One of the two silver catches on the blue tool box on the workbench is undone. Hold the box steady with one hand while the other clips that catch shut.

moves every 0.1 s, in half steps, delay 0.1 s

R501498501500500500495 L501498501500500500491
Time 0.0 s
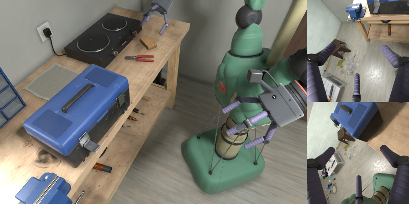C549 R493632475454559434434527570102e593549528 L546613326425565487483500599102e655546388

R495498493503496503500 L493504502501502501500
R485498481510492507490 L478514504504504501479
R469496460518484513500 L456530503507506501500
R455496442525478517485 L436546504510508501478
R445498430529472521500 L422556505511510502500
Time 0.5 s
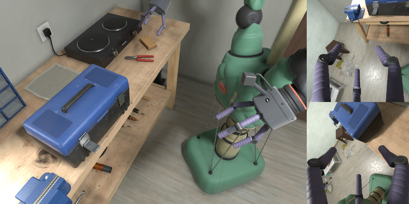C549 R490632471455561435429520568091e591549528 L541616327424565490485497599079e652547386

R442498424532470524495 L415560506513510504482
R440498423534468526500 L414560508513510504500
R442496422534468526496 L415560509513510504482
R442498422534468526500 L416562512513510504500
R440498423534470526495 L416562512513510504482
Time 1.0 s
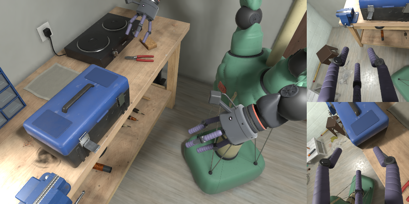C549 R478632456458569441415493552078e577551523 L524629328423564502492488599043e637552374

R440498423534470526500 L416562512514510505500
R440498423532470527495 L416560512514512505483
R442500422532470524500 L416560512513512507500
R440500423532468524495 L416560515512512505485
R440500423534468526500 L416562518513510504500
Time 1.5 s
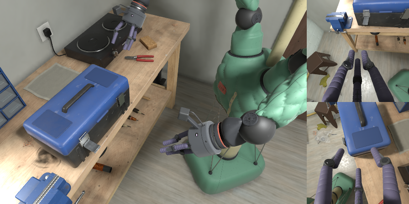C549 R464633439458575449409467526062e561555510 L505643330422561515502478598011e618563362

R440502423534468526500 L414562519513510504489
R440502423534470526500 L416562520513510504500
R440504423534470526500 L417562519513510504500
R439506425534470526500 L419562523513510504500
R439508425532468527497 L419562523513510504500
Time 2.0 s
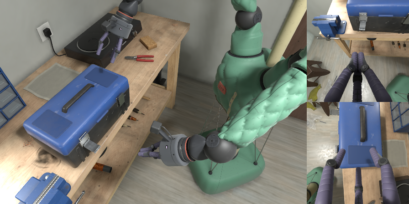C549 R452634424456579457413450499062e551561499 L489655333423558525508470595002e604573356

R438512426532468527500 L419562526513510504500
R439516427532468524500 L419560529513510504500
R438520432532470524500 L421562530513510504500
R438526435534470526500 L422562534514510505500
R444532446529472524500 L431556534512510505500
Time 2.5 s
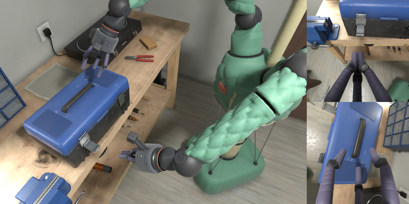C549 R440637409451580465426441468059e541571483 L473668338424554536516461591002e588590353

R454532458525476520500 L443546532510508504500
R471524476516484515500 L461528524
R485512489 L481512515504502501500
hold
L502496504
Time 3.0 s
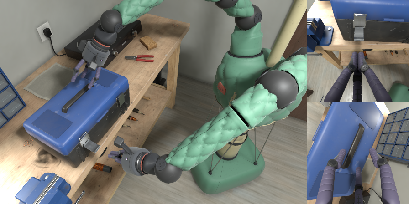C549 R432643402446579470438439450059e536582472 L463676343425550543521456588002e578603353

R503498503500500500500
hold
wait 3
R503494506 L503494503
R505494507 L503492506
hold
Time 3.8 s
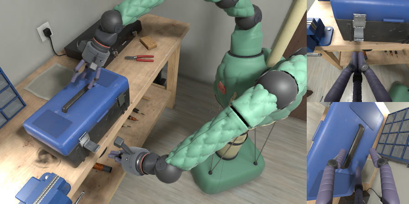C549 R432643402446579470438439450059e535583472 L463676343425550543521456587002e578604353

hold
R502496504
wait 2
R500500503500500500497 L500498503
R490516493 L492512509
R478536485 L478528515
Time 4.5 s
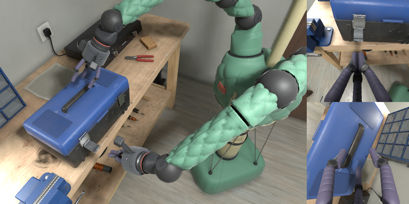C549 R432643403446579470438439450059e535582472 L463676343425550543521456588002e578603353

R464556477 L461546524
R458566475 L449558529
R461558478 L441558535
R470546483499500501492 L438554538
R483532492 L441540538
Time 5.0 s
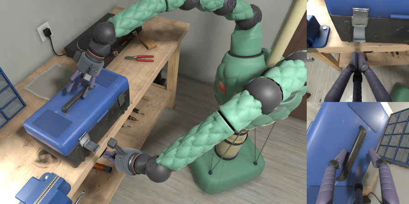C549 R425653398447579470438440450056e530595466 L455685347425550543521456587002e572613355

R494520500499500501460 L445526536
R502514504499500501460 L457502529
R503514506500500500460 L471482520
R502516507 L485460511
R503522506 L496446507
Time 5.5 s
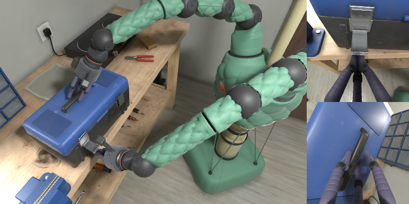C549 R423657396446578469439439450033e529600464 L445690353425550543521456588002e564624360

R504528504 L499436507
R506534505 L500436506
R506542505501502499500 L493440507
R507550507 L488446510
L479456514
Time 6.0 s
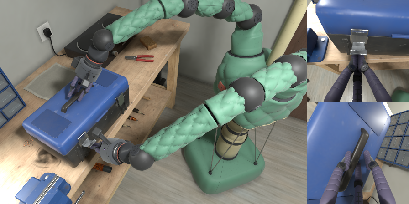C549 R423657397445578469440438450033e529600464 L444679354425550543521456588002e565617361

L477466517
R510552501 L473478521
R515552495 L474484525
R519552488 L476492529
R523552483 L480496528
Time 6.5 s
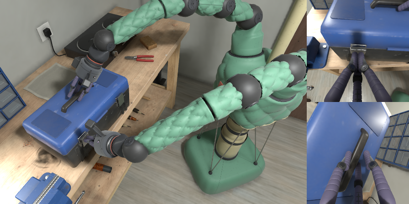C549 R423657397444577468441437450032e529599465 L440673356425550543521456588002e562617364

R525552482 L484498523
hold
hold
hold
hold
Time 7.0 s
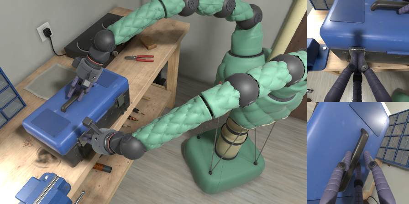C549 R423657397444576469441436450032e529599464 L438672357424551542520457588002e562617365

hold
L492500523
hold
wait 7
R515532492 L499494513
R509516502502500491530 L510488501
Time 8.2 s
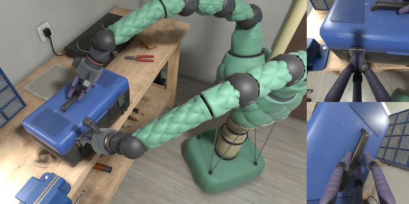C549 R423657397443576469441436450032e529599464 L438672357424551542520457588002e562616365

R506508505 L528476490
R506500505503502494534 L547464475500500500540
R512486508 L572450460499500501540
R519466512501502499540 L587440455500500500540
R530436517500500500533 L594436454500500500540
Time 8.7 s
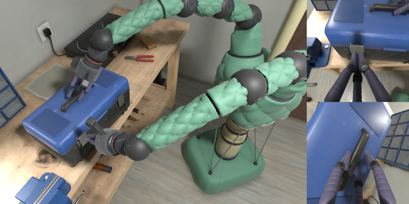C549 R423657397446579470439439450042e529599464 L443668354424550542520457588002e567608361

R538408524500500500525 L599436452500500500540
R546390526 L590440455500502500540
R549384529 L580446460500502500540
R546394526 L563458471500502500540
R538412524 L547468478499500499526
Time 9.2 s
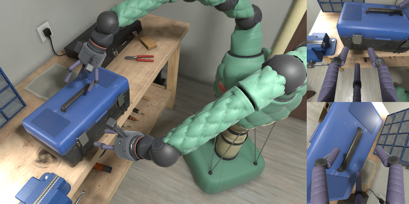C549 R430641401446579470439439450086e535585470 L461656345424550542521457588059e581592356

R526444516 L528480490
hold
hold
hold
L501496501
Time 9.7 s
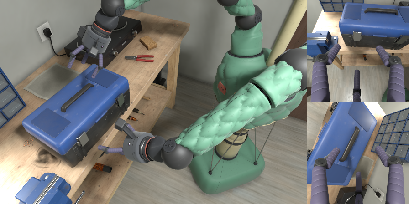C549 R435630403446579470439439449086e539577473 L467653342424550542520457588085e585588354

hold
hold
hold
hold
hold
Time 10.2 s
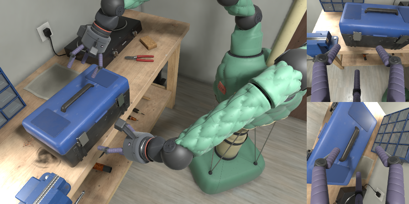C549 R435629403446579470439439449086e539577473 L467652341425550542520457588085e585588354

hold
hold
hold
hold
hold
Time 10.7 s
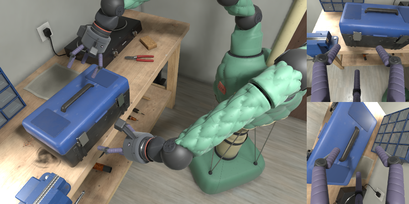C549 R435629403446579470439439449086e539577473 L467652341425550542520457588085e585588354

done
